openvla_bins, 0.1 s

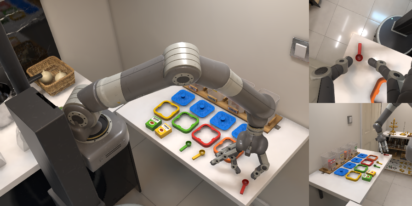R 354 263 1316, -6 90 43, -89 -24 40, 39, tips 0 -32 176, 30 124 157, 0 30 178, -30 125 157. Camera 1193, -11 -73 -67

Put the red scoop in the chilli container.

128 128 128 128 128 128 64 128 128 128 128 128 128 128 128 128 128 128 128
